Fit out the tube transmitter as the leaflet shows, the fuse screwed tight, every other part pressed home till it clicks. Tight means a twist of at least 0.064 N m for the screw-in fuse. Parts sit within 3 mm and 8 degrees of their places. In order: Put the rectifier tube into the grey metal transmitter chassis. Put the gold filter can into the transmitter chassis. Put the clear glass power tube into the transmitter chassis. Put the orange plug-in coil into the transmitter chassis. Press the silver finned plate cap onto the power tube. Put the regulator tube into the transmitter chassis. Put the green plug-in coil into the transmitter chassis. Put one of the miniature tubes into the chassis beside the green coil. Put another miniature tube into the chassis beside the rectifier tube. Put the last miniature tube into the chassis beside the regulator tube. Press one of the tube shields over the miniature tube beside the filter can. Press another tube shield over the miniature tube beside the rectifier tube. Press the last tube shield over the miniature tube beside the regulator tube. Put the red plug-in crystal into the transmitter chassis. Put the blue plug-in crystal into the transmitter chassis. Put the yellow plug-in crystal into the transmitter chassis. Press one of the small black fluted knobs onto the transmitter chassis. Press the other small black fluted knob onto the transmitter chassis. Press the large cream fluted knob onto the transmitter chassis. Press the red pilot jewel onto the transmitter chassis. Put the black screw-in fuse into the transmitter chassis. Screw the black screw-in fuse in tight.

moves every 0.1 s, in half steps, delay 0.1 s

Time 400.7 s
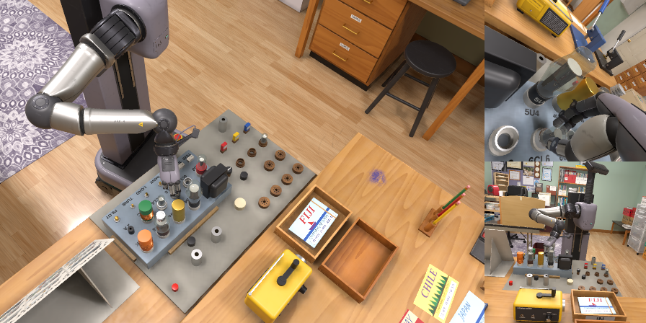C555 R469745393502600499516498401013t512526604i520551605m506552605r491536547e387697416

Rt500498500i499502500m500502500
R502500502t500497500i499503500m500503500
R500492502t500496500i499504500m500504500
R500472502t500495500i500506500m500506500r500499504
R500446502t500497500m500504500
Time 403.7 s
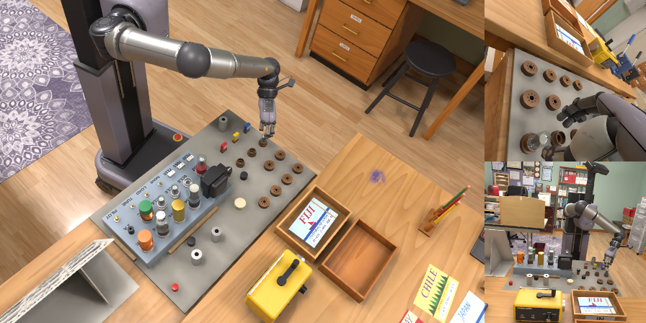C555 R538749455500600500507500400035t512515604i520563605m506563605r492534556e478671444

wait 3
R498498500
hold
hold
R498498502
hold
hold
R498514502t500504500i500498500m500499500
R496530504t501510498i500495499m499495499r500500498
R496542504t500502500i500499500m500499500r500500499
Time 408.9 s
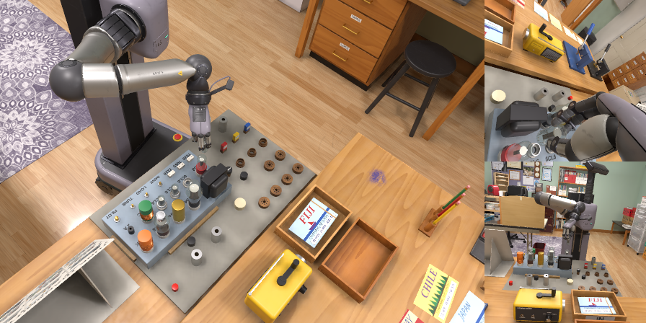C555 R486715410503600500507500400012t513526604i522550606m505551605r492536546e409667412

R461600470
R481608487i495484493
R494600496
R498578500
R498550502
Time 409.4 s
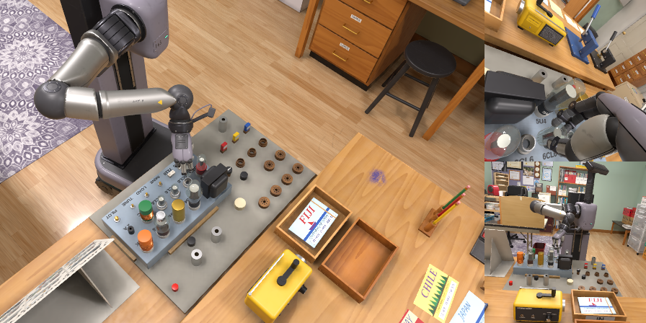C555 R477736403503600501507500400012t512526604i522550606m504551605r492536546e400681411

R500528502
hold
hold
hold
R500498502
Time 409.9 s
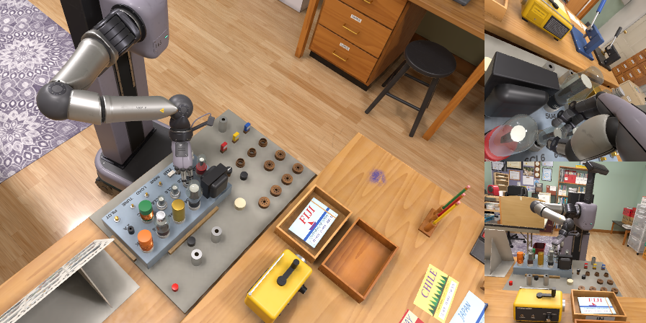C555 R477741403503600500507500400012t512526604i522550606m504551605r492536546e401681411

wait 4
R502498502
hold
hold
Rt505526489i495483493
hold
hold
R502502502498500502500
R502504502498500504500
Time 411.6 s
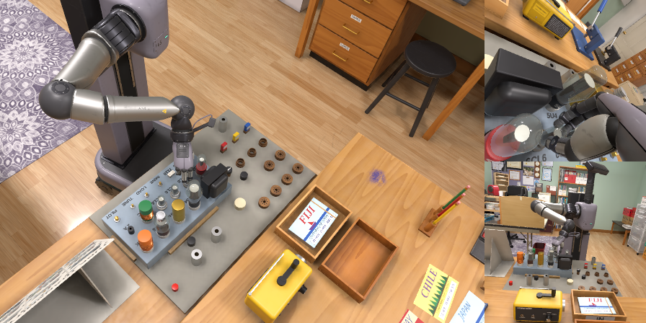C555 R477743403502600500507500400012t514526605i518552606m504551605r492536546e403680410

R500504502
hold
hold
R500502502
R502504502
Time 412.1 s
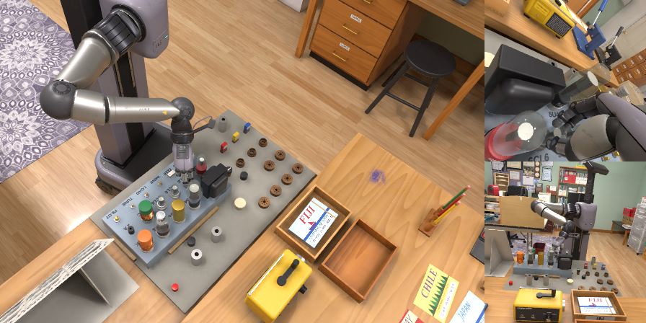C555 R477744403501600500507500400012t513526605i521551606m506551605r492536546e403680410

R502510502
R500516502
R500520502
R500524502
R500524500
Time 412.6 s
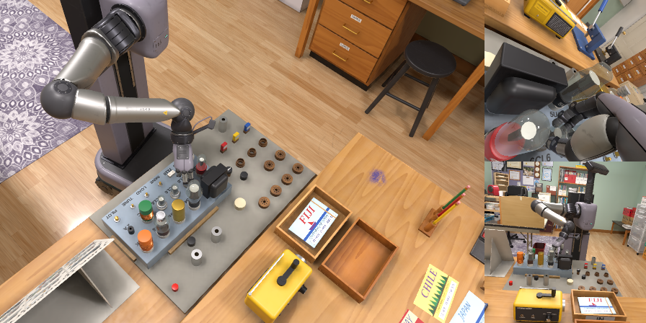C555 R477745403502600499507499400012t513526605i521551606m506552605r492536546e404679410

hold
R500522502
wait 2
R498508502
R498496502
R500492502
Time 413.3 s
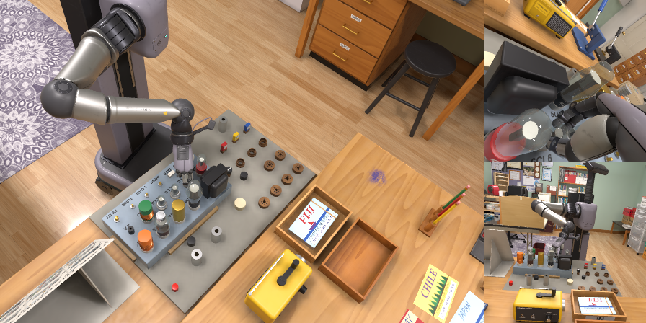C555 R477745403502600499507499400012t513526604i520550606m506552605r492536546e404679410

R500488502
hold
hold
hold
R500496502t502520493i498488496m499491496
R500500502t500507498i499496499m500497499
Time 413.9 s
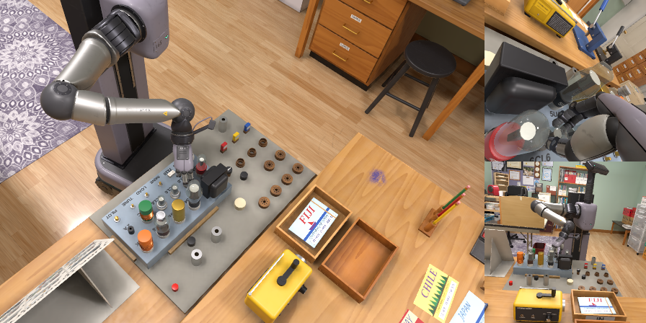C555 R477745403501600500507500400013t513526605i521550606m506551605r492536546e403680410

R500502502t500499500i500501500m500501500
Rt500498500i499502500m500502500
R500500502t500497500i499503500m500504500
R500494502t500496500i500504500m500504500
R500474502t500494500i500509499m500507500r500499504
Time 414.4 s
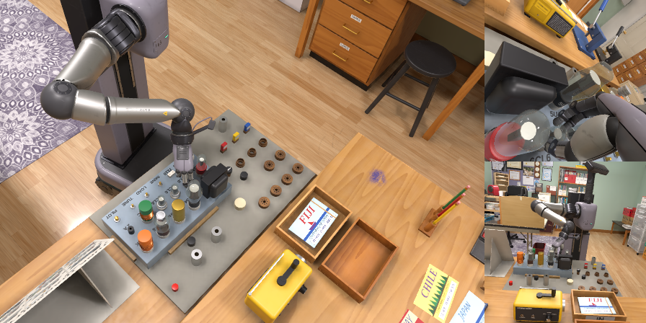C555 R477745402502600500507499400019t513522605i520554606m506555605r492536546e403679410

R500450502t500498500i500504499m500503500r500498506
R504414498500502502500t500492500i499510500m500509500r500498507
R508388492t500493500i499508500m500508500
R517374477500504502500r500500503
R526376459
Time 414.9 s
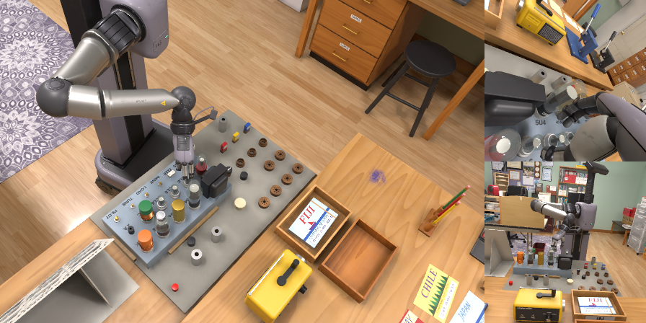C555 R478730401501600500506500400039t513513605i520565606m506565605r492534554e401678411

R541398436500504500500e532452503
R556424415500504500500r500500501e548450502
R568460399500504500500
R571492389500504500500
R569530393498504500500
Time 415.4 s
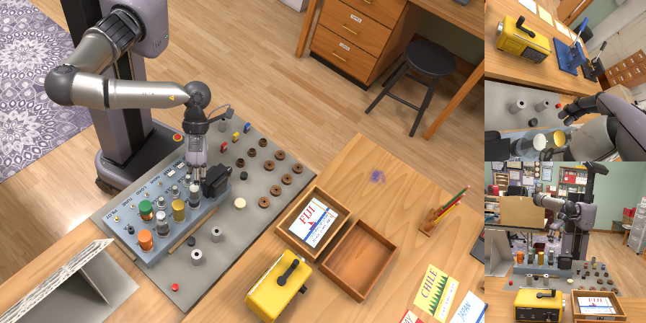C555 R488713385500600501503501400043t513512605i520567605m506567605r492534555e409668411

R560562403498504500500
R549594422498504500500
R537616440498504500500e570534495
R526630459498504500500
R515634475498504498500
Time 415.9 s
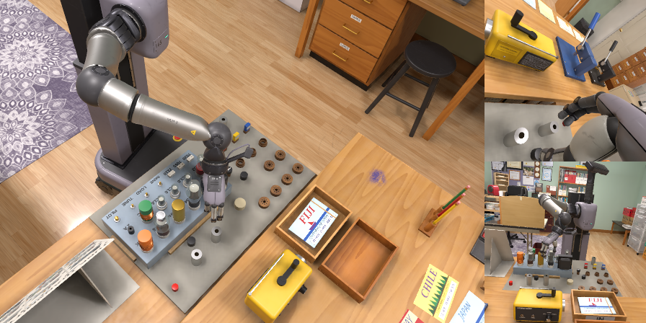C555 R499729368499600501500501400043t513512605i520567605m506567605r492534556e426667411

R507616488
R502590496498502498500
R500554500
hold
R498506502
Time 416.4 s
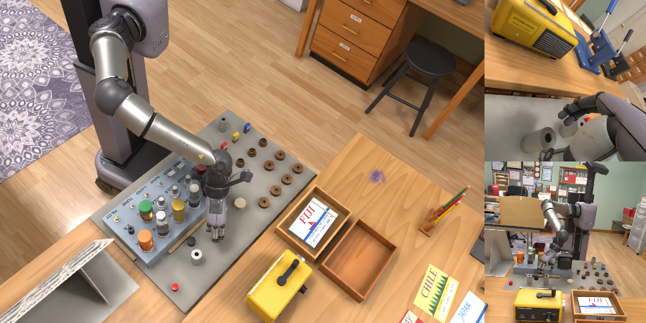C555 R501749365500600500499500400043t513512605i520567605m506567605r492534556e434675411

R498500502500500500500
hold
hold
R498512502t500504500i500498500m500498500
R496526502t500508499i500496500m500496499r500500498
R496534502t500501500i500499500m500499500r500500499
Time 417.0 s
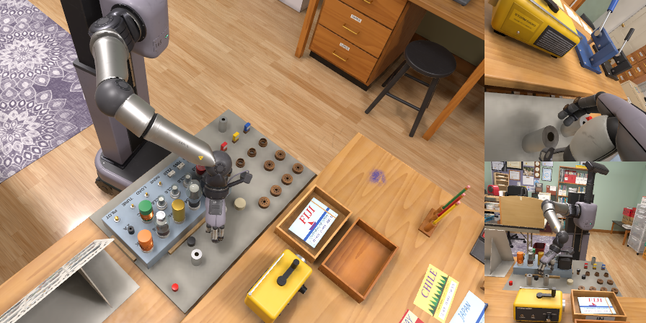C555 R500752365500600500499500400038t513515605i520565605m506565605r492534555e435676411

R498532502t500505499i500497499m500497499
R498522502t500502500i500497500m500497500r500500501
R500514502t500504500i500495500m500495500
R500506502t500503500
R500504502t500504500i500495500m500496500
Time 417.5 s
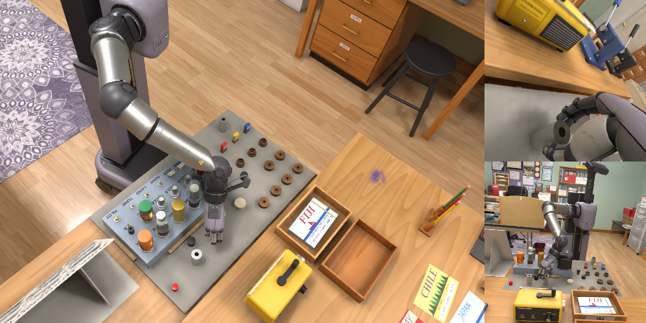C555 R500756365500600500498500400029t513519604i520561605m506561605r492534555e436677411

Ri500495500m500496500
Rt500499500m500496500
Rt500501500i500499500m499500500
R498498502t500507498i500499499m500499499r500500499
R498492502t501512497i500497499m500498499r500500497
R498484502t501512497i500496499m500496499e492498498
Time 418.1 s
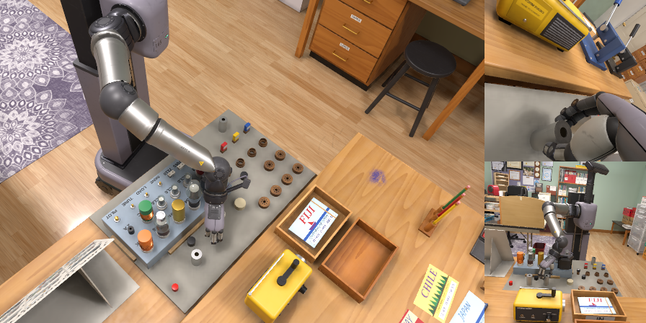C555 R500757365500600500499500400025t513520604i520557605m505558605r492534555e437678411

R500468502t501510498i499495499m500495499e488492499
R500456502i499494499m500494498r500500498e486492497
R500454502r500500498e486486499
R500460502r500500498e488490499
R500474502e494490500
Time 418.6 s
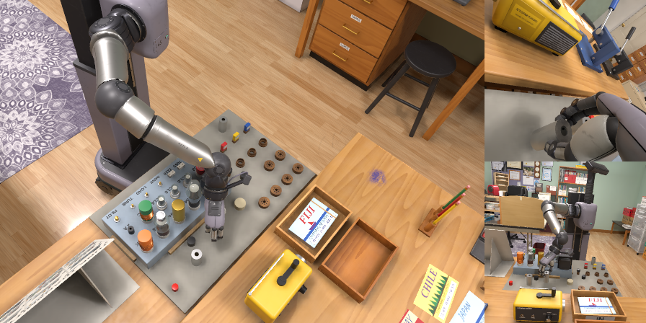C555 R500751365500600500498500400023t513522604i520557605m505557605r492534551e434676411

Rr500500498e498496500
hold
hold
Rr500501498
hold
R500484504500498500500
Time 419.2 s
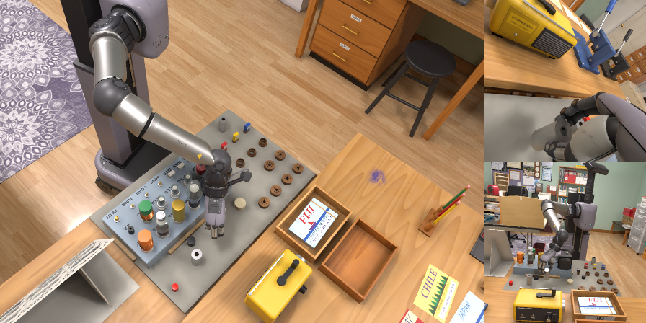C555 R500748365500600500498500400023t513522604i520557605m505557605r492534548e433675411

R498460504500494500500
R492424504500486500500r500501499
R484390509500476498500
R467370515500466498500
R449368526500460498500e382494497
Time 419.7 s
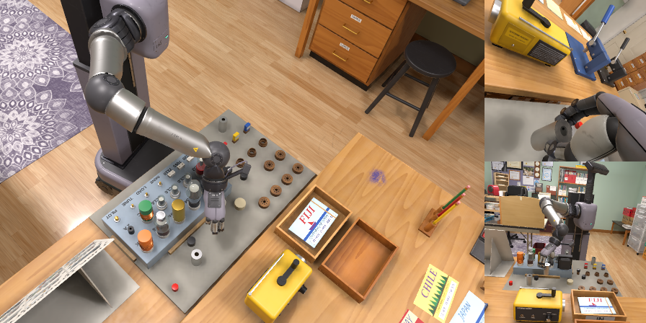C555 R499738365500600500505500400023t513522604i520557605m505557605r492536547e428671411

R425382535500456498500e364524500
R404406544500454498500e356568504
R384438555500452498500
R371468562500452498500
R373500562500456500500
